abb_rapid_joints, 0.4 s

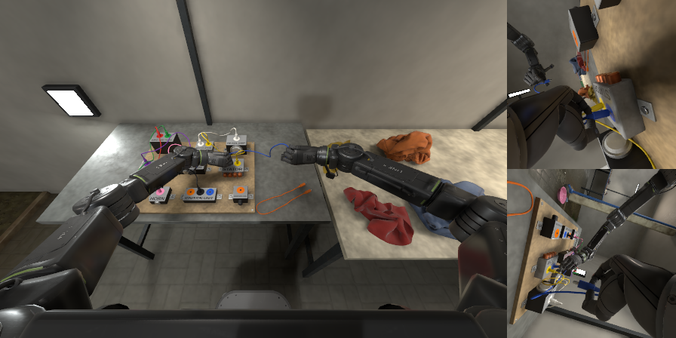R joints 58 55 -75 95 -26 30 23, 565 -117 188, 78 49 -39, -47 87 16, 1, tips 13 29 90, 16 47 91, 5 38 52, -9 35 47, -18 35 43. L joints 55 29 -70 50 -38 46 13, 657 109 65, 78 -42 -47, 48 88 0, 0, tips 13 -34 88, 16 -43 89, 5 -37 52, -9 -35 48, -18 -34 43. Torso joints 821. Base. Head 0 50. Camera 127 -2 622, 64 0 -77, 0 -100 0
T_ROB_R: MoveAbsJ [57.8,55.1,-75.4,95.2,-26.4,29.8,22.9], vmax, fine, tool0;
T_ROB_R: g_MoveTo 0.8;
T_ROB_R: Set_thumb [13.5,29.4,89.7];
T_ROB_R: Set_index [15.9,47.3,90.6];
T_ROB_R: Set_middle [5.3,38.3,52.4];
T_ROB_R: Set_ring [-8.8,35.3,47.0];
T_ROB_R: Set_little [-18.3,35.3,43.0];
T_ROB_L: MoveAbsJ [55.0,28.8,-70.4,49.9,-37.5,46.3,12.8], vmax, fine, tool0;
T_ROB_L: g_MoveTo 0.0;
T_ROB_L: Set_thumb [13.4,-34.0,87.7];
T_ROB_L: Set_index [16.3,-43.4,88.5];
T_ROB_L: Set_middle [5.5,-37.4,52.2];
T_ROB_L: Set_ring [-8.7,-34.9,48.1];
T_ROB_L: Set_little [-18.0,-34.2,43.4];
Set_torso [820.7];
Set_base [0.0,0.0,0.0];
Set_head [0.1,50.0];

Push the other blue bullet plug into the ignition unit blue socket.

T_ROB_R: MoveAbsJ [58.2,54.4,-75.6,94.2,-26.4,30.1,23.2], vmax, fine, tool0;
T_ROB_R: g_MoveTo 0.0;
T_ROB_R: Set_thumb [16.2,43.9,81.3];
T_ROB_R: Set_index [18.3,33.9,81.8];
T_ROB_R: Set_middle [5.3,37.9,52.8];
T_ROB_R: Set_ring [-8.5,35.0,47.0];
T_ROB_R: Set_little [-17.8,34.9,43.1];
T_ROB_L: MoveAbsJ [54.7,26.6,-70.0,45.0,-37.4,48.2,10.5], vmax, fine, tool0;
T_ROB_L: g_MoveTo 0.4;
T_ROB_L: Set_thumb [17.4,-45.8,80.2];
T_ROB_L: Set_index [19.3,-30.5,81.9];
T_ROB_L: Set_middle [5.4,-37.5,53.0];
T_ROB_L: Set_ring [-8.9,-35.0,48.0];
T_ROB_L: Set_little [-18.0,-35.1,42.5];
Set_torso [819.7];
Set_base [0.1,0.3,0.0];
Set_head [-0.1,50.1];
